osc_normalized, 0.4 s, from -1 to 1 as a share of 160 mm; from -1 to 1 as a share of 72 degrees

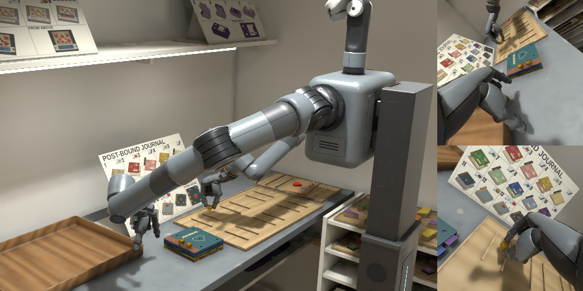R 529 23 81, 5 0 -100, 100 -6 5, 5, tips 15 30 124, 25 59 125, 6 44 67, -13 41 60. L 494 399 91, 0 1 -100, -25 97 1, 65, tips 17 9 123, 29 -101 125, 6 -44 75, -13 -40 66. Base. Camera -516 1480 806, 55 -79 -27, -82 -58 3

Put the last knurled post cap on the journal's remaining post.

[-0.071, 0.585, 0.004, -0.002, 0.000, 0.229, 1.00, 0.006, 0.026, -0.010, 0.000, -0.020, -0.011, 0.000, 0.004, -0.013, 0.000, 0.010, -0.016, 0.000, 0.000, 0.000, 0.000, 0.000, 0.000, -0.35, 0.000, 0.000, 0.000, 0.000, 0.000, 0.000, 0.000, 0.000, 0.000, 0.000, 0.000, 0.000, 0.000, 0.000, 0.000]
